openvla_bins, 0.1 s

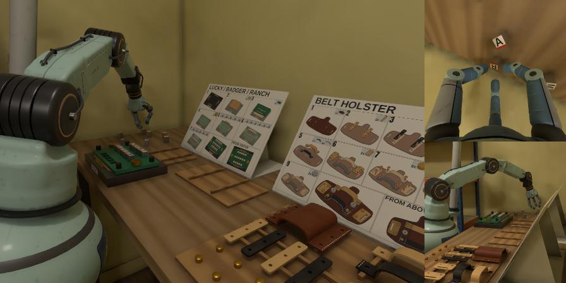R -343 -91 1291, 3 76 64, -92 26 -28, 31, tips 0 -23 147, 21 11 147, -20 12 147. Base. Camera 337, 3 -96 -27

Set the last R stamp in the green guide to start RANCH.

128 134 134 128 129 128 52 128 130 128 126 127 128 130 127 128 128 128 128
